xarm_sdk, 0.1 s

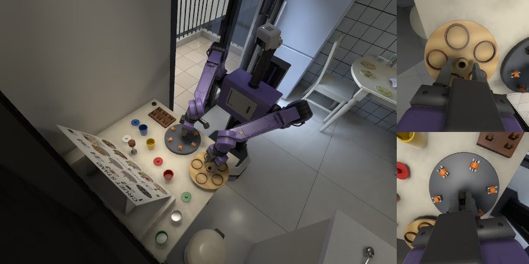R 527 -98 76, 12 -18 -98, -83 -56 0, 17. L 575 137 75, 17 -5 -98, -26 -97 0, 48. Base. Camera 1000 298 885, -52 -33 -79, -67 73 14
right.set_servo_cartesian([526.7, -98.4, 76.1, -180.0, -12.5, -56.2])
right.set_gripper_position(150)
left.set_servo_cartesian([574.6, 137.4, 75.0, 179.9, -10.3, -14.8])
left.set_gripper_position(433)
base.move(0.0, 0.0, 0.0)

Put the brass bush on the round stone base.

right.set_servo_cartesian([527.7, -99.5, 73.0, -180.0, -12.5, -56.2])
right.set_gripper_position(0)
left.set_servo_cartesian([575.0, 136.9, 74.8, 179.9, -10.3, -14.8])
